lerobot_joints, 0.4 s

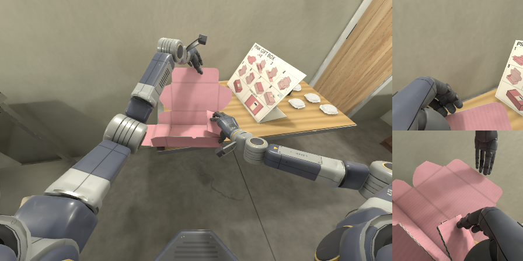R joints 54 70 -110 107 -10 -36 86, 556 -93 863, 50 23 -83, 78 30 55, 96, tips 15 -12 123, 21 98 126, 4 107 125, -12 107 121, -28 103 103. L joints -5 79 -26 37 29 -52 32, 786 -21 1042, 27 -47 -84, -96 -7 -27, 39, tips 15 -20 124, 21 -74 125, 4 -74 125, -12 -75 122, -27 -77 109. Torso joints 507. Base. Head 0 49. Camera 112 -1 1365, 66 0 -75, 0 -100 0
{"right_j1.pos": 54.0, "right_j2.pos": 69.7, "right_j3.pos": -110.5, "right_j4.pos": 106.6, "right_j5.pos": -10.0, "right_j6.pos": -35.7, "right_j7.pos": 86.3, "right_grip.pos": 100, "right_thumb_x.pos": 15.2, "right_thumb_y.pos": -11.6, "right_thumb_z.pos": 122.7, "right_index_x.pos": 20.6, "right_index_y.pos": 98.0, "right_index_z.pos": 126.5, "right_middle_x.pos": 4.1, "right_middle_y.pos": 106.6, "right_middle_z.pos": 124.9, "right_ring_x.pos": -12.5, "right_ring_y.pos": 106.7, "right_ring_z.pos": 121.3, "right_little_x.pos": -28.1, "right_little_y.pos": 103.1, "right_little_z.pos": 102.9, "left_j1.pos": -5.1, "left_j2.pos": 78.7, "left_j3.pos": -26.5, "left_j4.pos": 37.2, "left_j5.pos": 28.9, "left_j6.pos": -52.2, "left_j7.pos": 32.0, "left_grip.pos": 41, "left_thumb_x.pos": 15.3, "left_thumb_y.pos": -19.7, "left_thumb_z.pos": 124.5, "left_index_x.pos": 20.9, "left_index_y.pos": -74.1, "left_index_z.pos": 125.3, "left_middle_x.pos": 4.3, "left_middle_y.pos": -74.1, "left_middle_z.pos": 125.3, "left_ring_x.pos": -12.2, "left_ring_y.pos": -75.0, "left_ring_z.pos": 121.7, "left_little_x.pos": -27.4, "left_little_y.pos": -76.9, "left_little_z.pos": 109.4, "t1.pos": 506.6, "forward.pos": 0.0, "left.pos": 0.0, "turn_left.pos": 0.0, "pan.pos": 0.0, "tilt.pos": 48.8}

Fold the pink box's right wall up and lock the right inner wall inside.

{"right_j1.pos": 54.0, "right_j2.pos": 69.5, "right_j3.pos": -110.8, "right_j4.pos": 106.4, "right_j5.pos": -10.0, "right_j6.pos": -35.6, "right_j7.pos": 86.3, "right_grip.pos": 87, "right_thumb_x.pos": 14.8, "right_thumb_y.pos": -7.7, "right_thumb_z.pos": 123.3, "right_index_x.pos": 20.9, "right_index_y.pos": 94.0, "right_index_z.pos": 126.5, "right_middle_x.pos": 4.1, "right_middle_y.pos": 106.1, "right_middle_z.pos": 125.6, "right_ring_x.pos": -12.4, "right_ring_y.pos": 106.8, "right_ring_z.pos": 121.3, "right_little_x.pos": -28.3, "right_little_y.pos": 104.4, "right_little_z.pos": 102.0, "left_j1.pos": -6.0, "left_j2.pos": 73.1, "left_j3.pos": -27.7, "left_j4.pos": 41.1, "left_j5.pos": 21.3, "left_j6.pos": -48.2, "left_j7.pos": 42.0, "left_grip.pos": 41, "left_thumb_x.pos": 15.4, "left_thumb_y.pos": -19.6, "left_thumb_z.pos": 124.5, "left_index_x.pos": 20.9, "left_index_y.pos": -74.2, "left_index_z.pos": 125.3, "left_middle_x.pos": 4.3, "left_middle_y.pos": -74.1, "left_middle_z.pos": 125.2, "left_ring_x.pos": -12.1, "left_ring_y.pos": -75.0, "left_ring_z.pos": 121.7, "left_little_x.pos": -27.4, "left_little_y.pos": -77.0, "left_little_z.pos": 109.4, "t1.pos": 506.5, "forward.pos": -0.1, "left.pos": 0.1, "turn_left.pos": 0.0, "pan.pos": 0.0, "tilt.pos": 48.8}
